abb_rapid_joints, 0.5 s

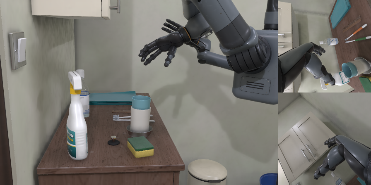R joints 19 58 -20 119 9 18 135, 528 -101 407, -7 98 17, 90 -1 44, 96, tips 17 -13 122, 29 106 124, 6 107 125, -18 107 121. L joints -26 136 58 134 -100 92 -133, 396 238 281, 8 74 -67, -99 11 1, 96, tips 17 10 123, 29 -104 124, 6 -104 125, -18 -104 121. Torso joints 633. Camera -218 1085 422, 61 -75 -25, -77 -64 3
T_ROB_R: MoveAbsJ [18.7,58.3,-20.5,119.3,9.2,18.1,134.7], vmax, fine, tool0;
T_ROB_R: g_MoveTo 96.0;
T_ROB_R: Set_thumb [16.8,-12.7,121.9];
T_ROB_R: Set_index [29.1,105.9,123.5];
T_ROB_R: Set_middle [5.6,107.0,124.6];
T_ROB_R: Set_ring [-18.0,106.8,121.1];
T_ROB_L: MoveAbsJ [-26.2,136.1,57.7,133.9,-100.4,91.6,-132.8], vmax, fine, tool0;
T_ROB_L: g_MoveTo 96.0;
T_ROB_L: Set_thumb [17.4,10.1,122.7];
T_ROB_L: Set_index [28.8,-103.6,124.2];
T_ROB_L: Set_middle [5.6,-103.8,124.9];
T_ROB_L: Set_ring [-17.7,-104.0,121.3];
Set_torso [633.4];

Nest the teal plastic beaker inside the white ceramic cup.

Stop;
